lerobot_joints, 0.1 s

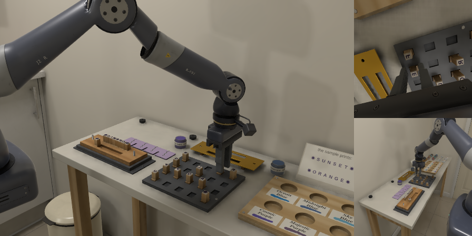R joints 30 67 52 0 60 52, 584 -300 36, 0 0 -100, -99 -14 0, 26. Torso joints 547. Camera -95 -801 493, 66 66 -36, 71 -70 1
{"j1.pos": 29.8, "j2.pos": 67.1, "j3.pos": 52.3, "j4.pos": 0.1, "j5.pos": 60.4, "j6.pos": 52.3, "grip.pos": 23, "t1.pos": 546.7}

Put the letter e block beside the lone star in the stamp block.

{"j1.pos": 29.7, "j2.pos": 67.3, "j3.pos": 52.5, "j4.pos": 0.1, "j5.pos": 59.8, "j6.pos": 52.5, "grip.pos": 23, "t1.pos": 546.8}
